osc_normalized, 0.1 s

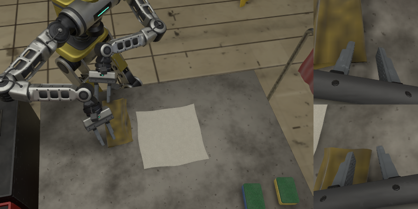R 451 -417 920, 59 -25 -76, -38 -92 0, 38. L 314 -282 920, 36 -61 -71, -86 -51 0, 38. Camera 886 -750 1986, -29 46 -84, 83 56 2

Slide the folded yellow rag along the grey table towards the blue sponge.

[0.001, -0.006, -0.033, 0.000, 0.000, 0.000, 0.31, 0.000, -0.009, -0.042, 0.000, 0.000, 0.000, 0.31]
